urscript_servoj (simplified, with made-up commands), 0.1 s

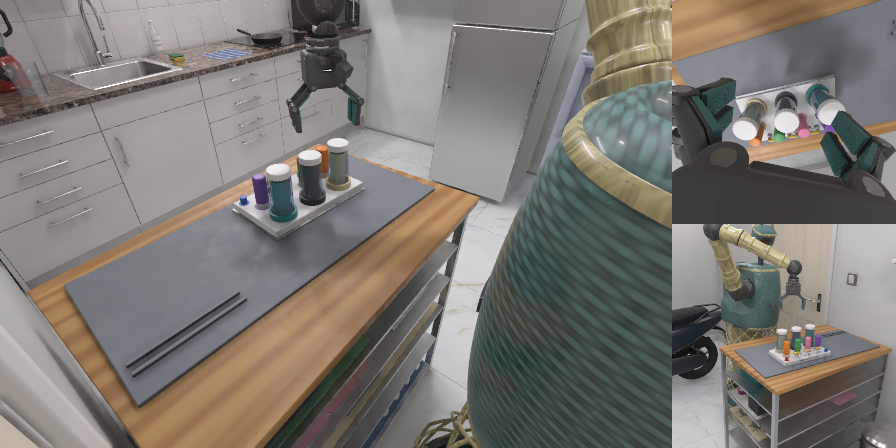R joints 155 33 32 117 -45 -65 84, 616 -193 257, 0 0 -100, 63 78 0, 112. Torso joints 591. Base. Camera 168 403 546, 47 -65 -60, -82 -57 -2
servoj([2.7093, 0.5816, 0.5577, 2.0427, -0.7917, -1.1304, 1.4665])
rq_move(0)
set_torso([0.591])
set_base([0.000, 0.000, 0.0000])

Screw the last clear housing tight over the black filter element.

halt
